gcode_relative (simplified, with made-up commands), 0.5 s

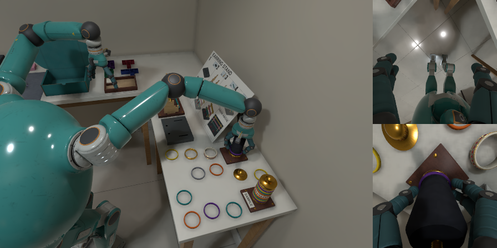R 485 -605 47, 0 1 -100, -1 100 1, 56, tips 0 -38 146, 12 36 146, -12 35 147. L 439 80 190, 0 0 -100, 0 -100 0, 126, tips 0 75 145, 12 -74 147, -12 -74 147. Base. Camera -178 -640 758, 67 29 -69, 45 -89 6

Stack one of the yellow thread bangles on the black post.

T1 G91 G1 X0.0 Y-0.1 Z9.6 A0.0 B0.0 C-0.2 S62.0
T1 M100 (thumb) 0.0 -2.3 0.1
T1 M100 (index) 0.0 2.1 0.0
T1 M100 (middle) 0.0 2.1 0.0
